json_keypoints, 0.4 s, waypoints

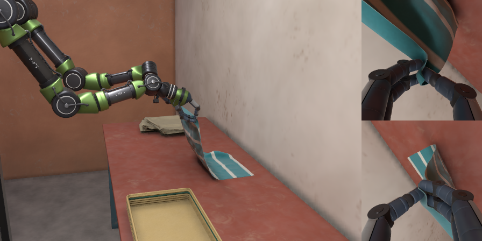R 782 -146 1107, 56 12 -82, -78 40 -47, 0, tips 0 -4 142, 12 5 145, -12 5 145. L 781 139 1107, 79 0 -62, -38 79 -48, 0, tips 0 5 142, 12 -7 145, -12 -5 144. Base. Camera 356 -1619 1539, 23 93 -28, 97 -24 0
{"right": {"points": [714.8, -160.4, 1205.9, 789.4, -149.6, 1111.9, 773.7, -141.5, 1102.5], "thumb": [0.0, -4.5, 142.4], "index": [11.5, 4.9, 144.6], "middle": [-11.5, 5.5, 144.6]}, "left": {"points": [686.3, 139.1, 1180.9, 777.0, 147.4, 1102.1, 784.6, 131.6, 1111.8], "thumb": [0.0, 4.6, 142.0], "index": [11.5, -6.5, 145.0], "middle": [-11.5, -4.6, 144.2]}, "base": [0.0, 0.0, 0.000]}

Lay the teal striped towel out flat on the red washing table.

{"right": {"points": [580.2, -157.5, 1131.5, 656.1, -150.1, 1038.4, 641.0, -141.2, 1028.8], "thumb": [0.0, 11.2, 133.5], "index": [11.5, -7.9, 138.5], "middle": [-11.5, -7.3, 138.2]}, "left": {"points": [563.5, 138.4, 1112.4, 649.1, 146.3, 1028.1, 658.2, 131.8, 1038.3], "thumb": [0.0, -10.1, 133.7], "index": [11.5, 7.4, 138.1], "middle": [-11.5, 8.0, 138.2]}, "base": [-0.3, 0.1, 0.000]}
